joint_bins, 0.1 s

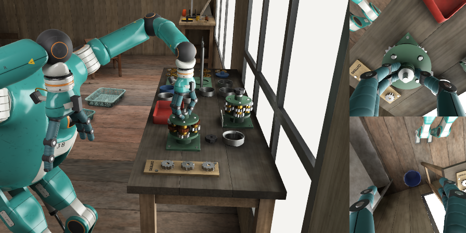R joints 122 98 -64 120 118 -104 -35, 387 -299 247, 1 1 -100, 0 100 1, 126, tips 0 -75 146, 12 74 147, -12 74 147. L joints 134 81 -104 108 -71 78 111, 492 256 126, 0 0 -100, 48 88 0, 26, tips 0 21 144, 12 -22 146, -12 -22 146. Torso joints 387. Base. Camera 841 -865 633, -30 86 -41, 94 33 1

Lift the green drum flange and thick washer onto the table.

128 128 128 128 128 128 128 255 128 128 128 128 128 128 128 128 128 134 127 121 127 131 126 127 21 128 128 128 128 128 128 128 128 128 128 128 128 128
